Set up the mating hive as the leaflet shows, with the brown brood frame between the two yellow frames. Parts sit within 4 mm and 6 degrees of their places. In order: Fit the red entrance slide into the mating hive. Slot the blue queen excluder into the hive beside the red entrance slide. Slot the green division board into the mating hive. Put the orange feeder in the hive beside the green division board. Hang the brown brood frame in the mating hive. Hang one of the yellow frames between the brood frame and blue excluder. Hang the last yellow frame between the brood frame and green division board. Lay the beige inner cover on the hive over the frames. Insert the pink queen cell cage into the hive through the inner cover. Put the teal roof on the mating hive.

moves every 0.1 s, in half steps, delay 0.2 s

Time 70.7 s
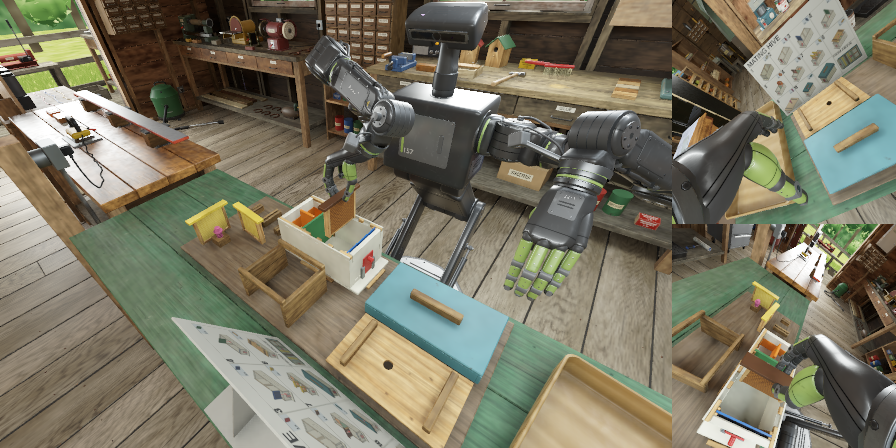C539 R496603401491599491423499564018t515530625i524563625m506563625r490542556l478541551e492542458 L574598338499600500564500577096t515512623i521394624m504394625r487393622l472396602e656584374

R500566504
R498572504
R498562502e487538480
R500548502
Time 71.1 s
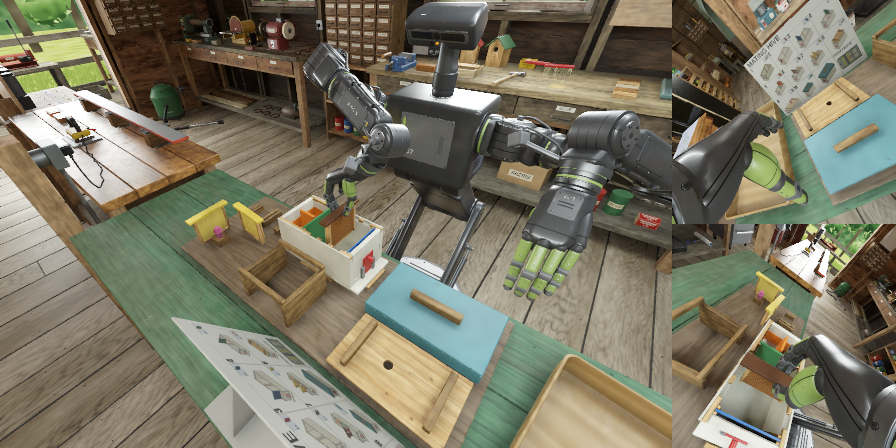C539 R496615402492599491422499563018t515530625i524563625m506563625r490542556l478541551e491545456 L574598338499600500564500577096t515512623i521394624m504394625r487393622l472396602e656584374

R500528504
R500510504
hold
hold
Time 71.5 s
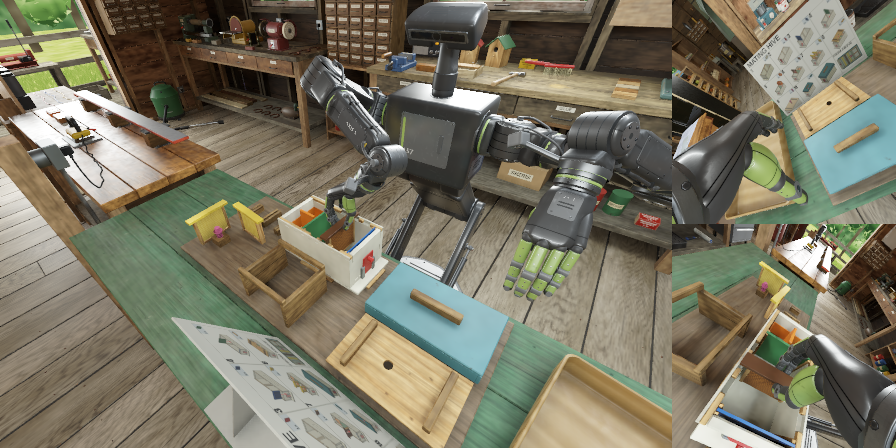C539 R495625402492599491422499563018t515530625i524563625m506563625r490542556l478541551e488551453 L574598338500600500564500577096t515512623i521394624m504394625r487393622l472396602e656584374

hold
R502500502
R502502502e496512496
R500502502498500502500
R498502502496500502500
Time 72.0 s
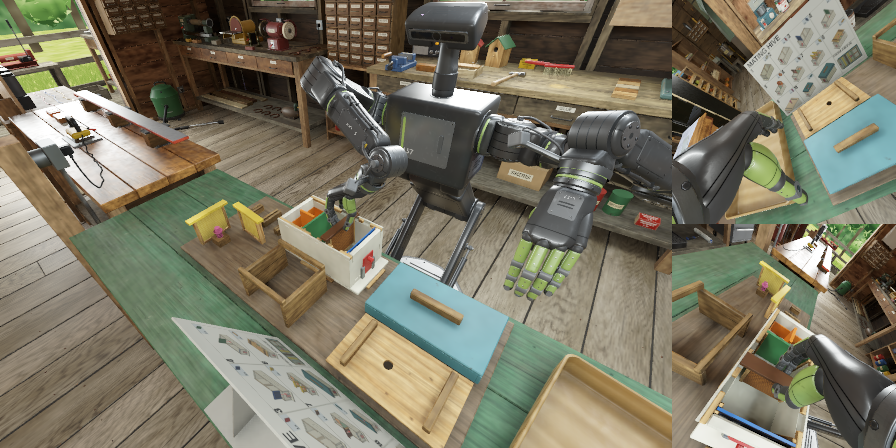C539 R496625401492599491422499563018t515530625i524563625m506563625r490542556l478541551e488551453 L574598338499600500564500577096t515512623i521394624m504394625r487393622l472396602e656584374

R498502504
R500502504
Ri500496500
R502500504
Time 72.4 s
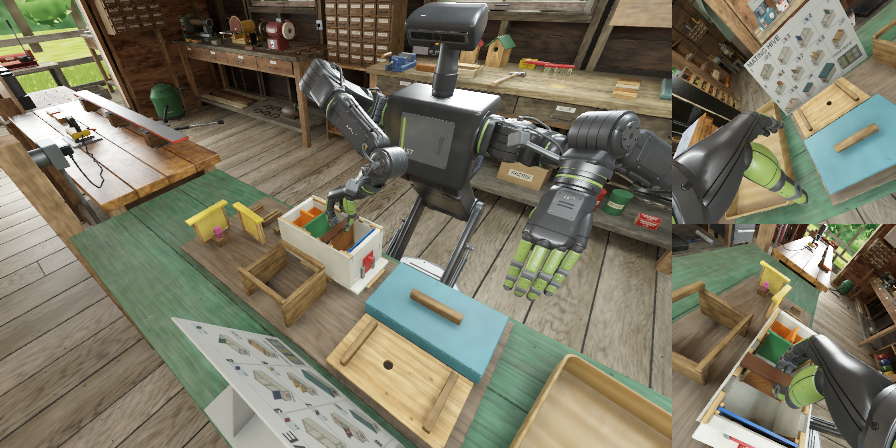C539 R496626401491599489422500563018t515530625i523563625m506563625r490542556l478541551e488552453 L574598338499600500564500577096t515512623i521394624m504394625r487393622l472396602e656584374

R502502504502500500500
R500502504502500498500
R498500502502500498500
hold
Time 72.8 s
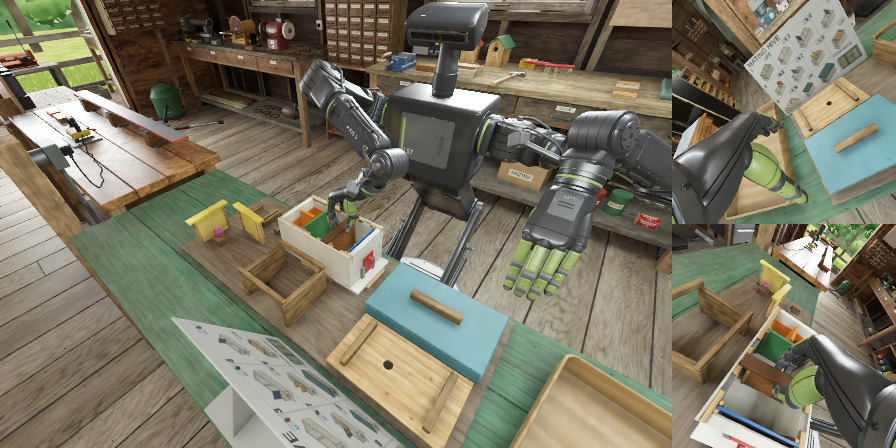C539 R496627402491599490422499563018t515530625i524563626m506563625r490542556l478541551e488553453 L574598338499600500564500577096t515512623i521394624m504394625r487393622l472396602e656584374

R500498504
hold
R500496504
R500488502
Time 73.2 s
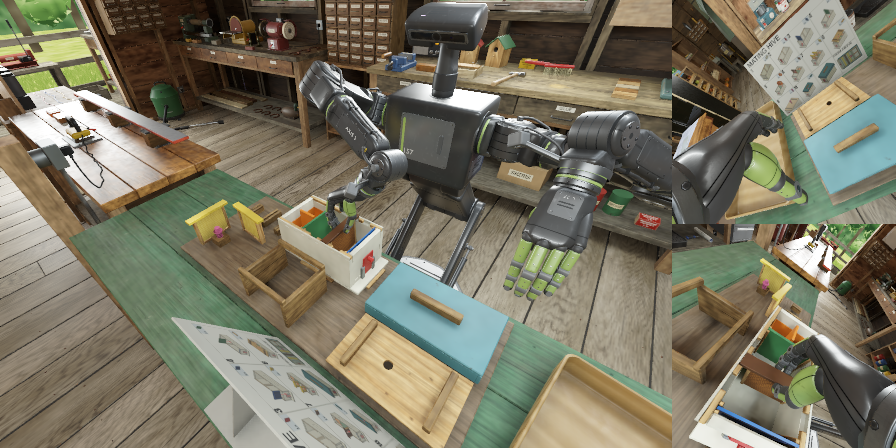C539 R496627402492599491422499563018t515530625i524563626m506563625r490542556l478541551e487553452 L574598338500600500564500577096t515512623i521394624m504394625r487393622l472396602e656584374

R500482502
R500488504494500504500
R502498506492502506500
R502502504494502504500
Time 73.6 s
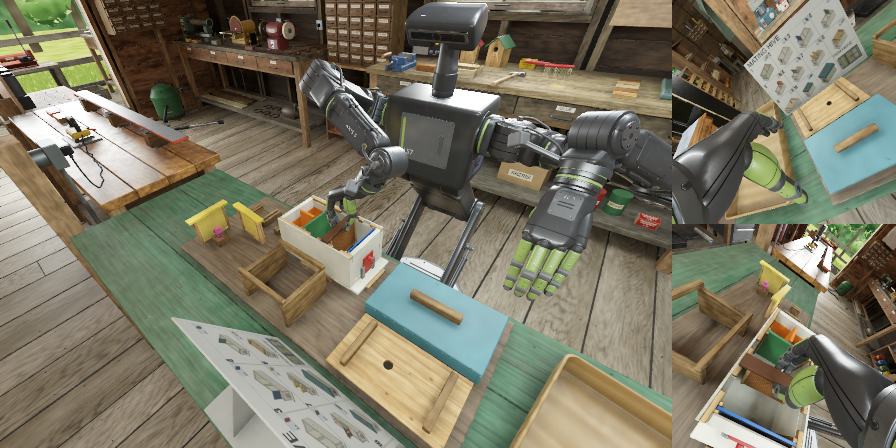C539 R496625401492599491422499563018t515530625i524563626m506563625r490542556l478541551e488553453 L574598338500600500564500577096t515512623i521394624m504394625r487393622l472396602e656584374

hold
hold
hold
R498498504498500502500
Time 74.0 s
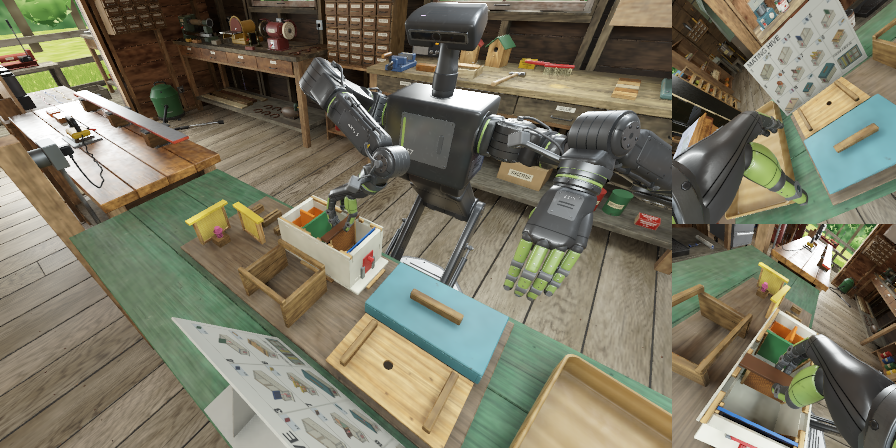C539 R496626401489599487423500564018t515530625i524563626m506563625r490542556l478541551e488552453 L574598338499600500564500577096t515512623i521394624m504394625r487393622l472396602e656584374

R498498504496500504500
R498500502t502511497i499495498
R500500502500500502500
R500500504
